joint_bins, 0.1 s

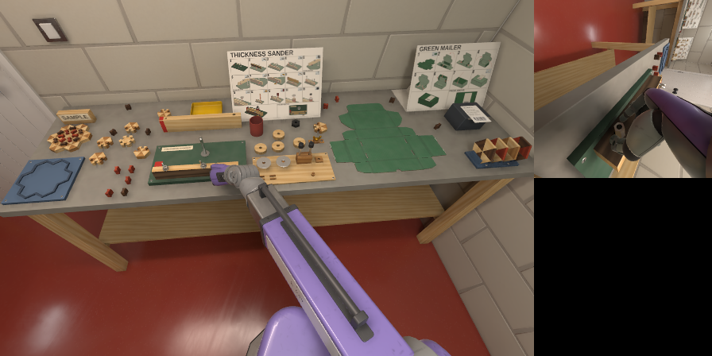R joints -47 79 76 24 -32 -105, 520 534 45, 75 20 -63, -41 88 -22, 12, tips 16 25 122, 15 69 123, 7 36 85, -8 30 75, -18 32 67. Torso joints 649. Base. Camera 26 197 780, 57 20 -80, 33 -94 0

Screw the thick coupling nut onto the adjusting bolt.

119 130 139 86 108 147 35 128 128 128 128 128 128 128 128 128 128 128 128 128 128 126 128 128 128 128
